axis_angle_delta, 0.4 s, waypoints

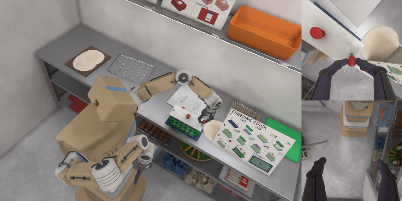R 283 -34 242, 0 0 -100, 0 100 0, 126, tips 0 -74 146, 0 74 147. L 433 508 167, 0 0 -100, 77 64 0, 14, tips 0 16 144, 0 -15 145. Base. Camera 466 -457 1414, -27 57 -78, 85 52 9

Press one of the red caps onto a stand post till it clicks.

right position: 0.0 0.0 0.0; rotation: -0.68 -0.73 0.04 0.1
left position: 0.0 0.0 -2.1; rotation: -0.72 -0.69 0.00 0.1; gripper: 0.0; thumb: 0.0 -2.0 -0.9; index: 0.0 2.9 -1.6
